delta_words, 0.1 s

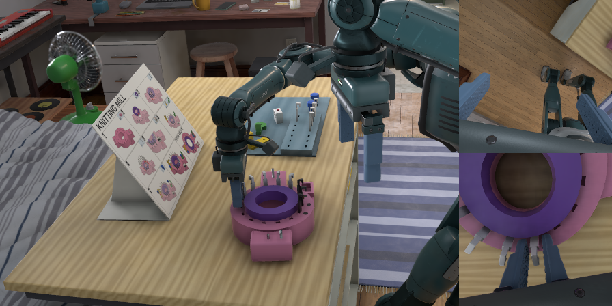R -53 726 1180, -1 100 0, -9 0 -100, 18. L 138 413 766, 0 100 0, -11 0 99, 110. Base. Camera 800, -5 46 89, 100 10 0

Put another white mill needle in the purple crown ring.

R right 0 open 5 B500500500
